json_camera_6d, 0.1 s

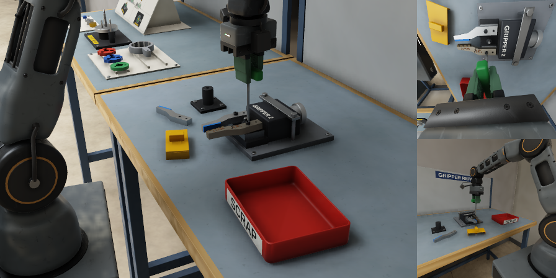R 79 -128 986, 3 88 47, 84 -28 47, 15. Base. Camera 509, -3 -89 -46
{"arm": {"position": [0.079, -0.128, 0.986], "rotation": [-0.542, -0.376, 0.752, 0.840, -0.279, 0.466], "gripper": 0.015}, "base": [0.000, 0.000, 0.000]}

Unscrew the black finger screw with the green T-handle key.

{"arm": {"position": [0.078, -0.129, 0.986], "rotation": [-0.050, -0.471, 0.881, 0.998, -0.056, 0.027], "gripper": 0.000}, "base": [0.000, 0.000, 0.000]}
